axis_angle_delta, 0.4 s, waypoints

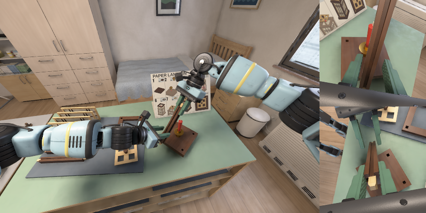R 520 -95 255, -26 41 -88, 84 54 0, 22. L 477 -31 163, 46 -73 -50, -84 -54 0, 36. Base. Camera 148 -3 607, 75 -2 -66, -2 -100 0

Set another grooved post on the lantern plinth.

right position: 8.9 0.1 0.9; rotation: -0.64 -0.57 0.51 23.4; gripper: 0.1
left position: -2.7 9.2 1.4; rotation: -0.09 0.85 0.52 24.5; gripper: 4.2
base: 0.0 0.0 0.0
